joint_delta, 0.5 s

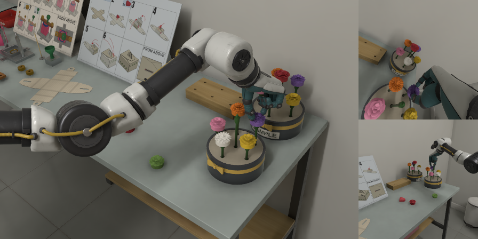R joints 58 48 47 25 -72 3, 532 -698 161, 0 0 -100, 82 -57 0, 11, tips 15 29 125, 15 66 126, 6 44 75, -10 40 66, -22 39 60. Torso joints 302. Base. Camera -220 -827 725, 72 32 -61, 37 -93 -5

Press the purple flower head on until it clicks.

R518504534492453508531t501479499i500520499m500500500r499500500l501500500 B500500500
